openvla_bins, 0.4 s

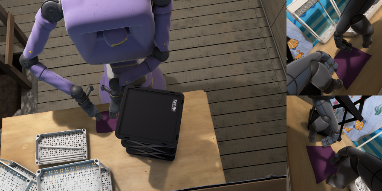R -266 107 1673, 8 37 92, 61 72 -34, 31, tips 17 17 105, 26 64 106, 7 64 106. L -164 91 1673, 6 34 94, 11 -94 34, 30, tips 17 -17 105, 26 -63 106, 7 -63 106. Camera 1628, -7 -36 -93

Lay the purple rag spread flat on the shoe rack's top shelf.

128 128 129 128 127 130 98 128 128 128 128 128 128 128 128 128 128 130 128 127 129 128 95 128 128 128 128 128 128 128 128 128
